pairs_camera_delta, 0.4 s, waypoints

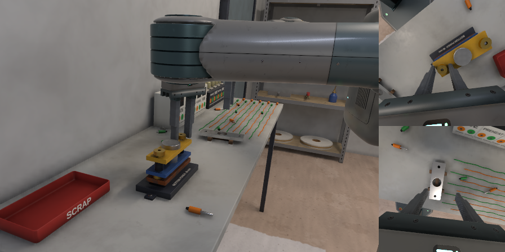R 154 -88 1165, -5 95 29, 28 -27 92, 84. L -24 26 866, -6 95 29, -72 16 -67, 41. Base. Camera 1194, 6 -95 -29

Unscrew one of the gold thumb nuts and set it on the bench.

R: position x=+0 y=+0 z=+0 | L: position x=+0 y=+0 z=+0 rotation rx=-0.3 ry=+4.2 rz=+1.2 grip=-40
